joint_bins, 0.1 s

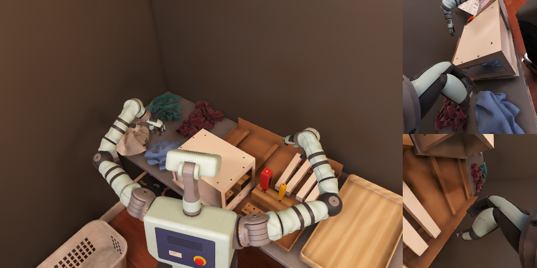R joints 70 76 -33 90 114 -76 -32, 638 -320 227, 47 -21 -86, 33 94 -5, 46, tips 13 10 105, 18 69 105, 3 68 105. L joints 74 82 -29 85 157 -113 -11, 524 334 277, 0 0 -100, -24 97 0, 0, tips 18 -37 67, 15 -40 104, 5 -37 62. Torso joints 151. Base. Camera -491 -315 1373, 67 28 -69, 30 -95 -9

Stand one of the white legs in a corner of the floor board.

121 121 130 122 117 140 115 145 128 128 128 128 128 128 128 128 128 128 128 128 128 128 128 128 0 128 128 128 128 128 128 128 128 128 128 128 128 128
